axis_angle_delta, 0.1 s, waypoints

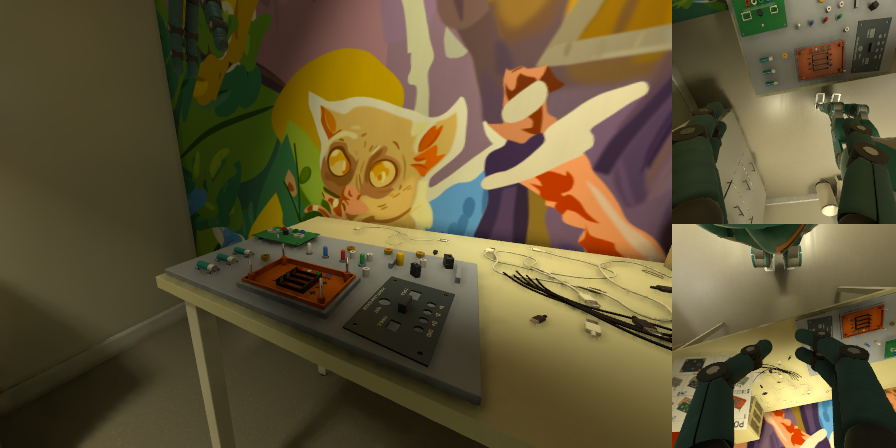R 302 31 393, 0 0 -100, 0 100 0, 25, tips 0 -22 146, 12 20 147, -12 20 147. L 338 506 386, 0 0 -100, 0 -100 0, 126, tips 0 75 145, 12 -74 147, -12 -74 147. Base. Head 43 15. Camera 166 63 231, 71 65 -27, 68 -74 0

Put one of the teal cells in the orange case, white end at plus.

right position: 0.0 0.1 0.1; rotation: -0.79 0.52 -0.33 0.1; gripper: 2.5; thumb: 0.0 -0.1 -0.1; index: 0.0 0.0 0.0; middle: 0.0 0.0 0.0
left position: 0.0 0.1 0.0; rotation: -0.55 -0.83 -0.13 0.1
base: 0.1 1.2 0.4
